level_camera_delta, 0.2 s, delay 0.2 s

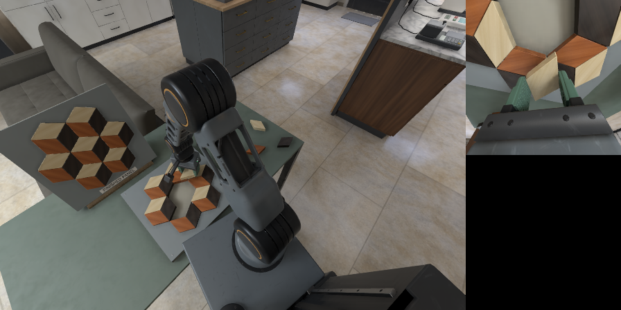R -177 682 407, 1 100 1, -97 0 26, 51. Base. Camera 1600, 0 82 57, 100 0 0

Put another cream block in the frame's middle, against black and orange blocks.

R452512445499499501496 B500500500
